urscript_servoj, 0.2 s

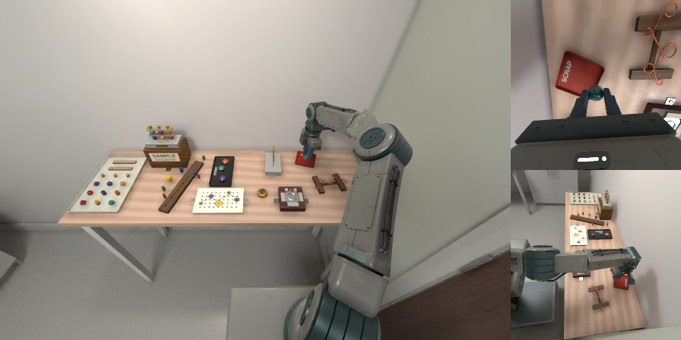R joints 30 63 48 64 -44 71 -87, 710 -89 67, -1 1 -100, -98 -21 0, 29. Torso joints 533. Head 0 46. Camera 5 150 696, 70 0 -72, 0 -100 0
servoj([0.5239, 1.0981, 0.8316, 1.1137, -0.7665, 1.2309, -1.5223])
rq_move(189)
set_torso([0.533])
set_head([-0.0016, 0.7980])

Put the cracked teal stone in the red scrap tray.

servoj([0.4791, 1.1417, 0.7874, 1.0089, -0.7529, 1.2410, -1.4137])
rq_move(198)
set_head([-0.0035, 0.7976])
